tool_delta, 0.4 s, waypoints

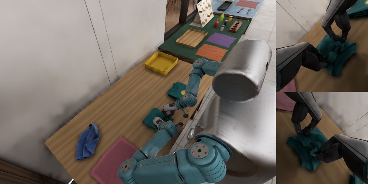R 147 871 529, -5 100 -7, -94 -3 35, 0, tips 16 37 124, 22 51 126, 4 50 124. L 82 871 444, 6 100 7, 55 2 -84, 1, tips 17 -36 125, 22 -52 126, 4 -51 125. Base. Camera 1719, -5 75 66, 100 7 0

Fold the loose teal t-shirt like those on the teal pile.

R500499500500500500540t499483499i498524499m500524501 L500501500500500500539t499517499i499478499m500477500
